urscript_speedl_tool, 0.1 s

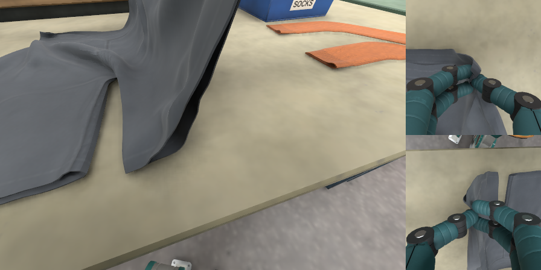R 27 -78 117, -16 99 -5, -94 -17 -31, 0, tips 0 -3 141, 12 7 144, -12 6 144. L -153 -2 486, -4 94 34, 95 -7 29, 0, tips 0 6 142, 12 -7 144, -12 -7 145. Base. Head 12 52. Camera 149, 0 79 62, 100 0 0

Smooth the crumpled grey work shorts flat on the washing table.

speedl(in_tool([0.005, 0.135, -0.043, 0.00, 0.00, 0.00]), a=5) # right
rq_move(255) # right
set_thumb([0.000, 0.000, 0.000]) # right
set_index([0.000, 0.000, 0.000]) # right
set_middle([0.000, 0.000, 0.000]) # right
speedl(in_tool([0.014, -0.079, -0.050, -0.12, 0.18, -0.07]), a=5) # left
rq_move(255) # left
set_thumb([0.000, 0.000, 0.000]) # left
set_index([0.000, 0.000, 0.000]) # left
set_middle([0.000, 0.000, 0.000]) # left
set_base([0.000, 0.000, 0.00])
set_head([0.00, 0.00])
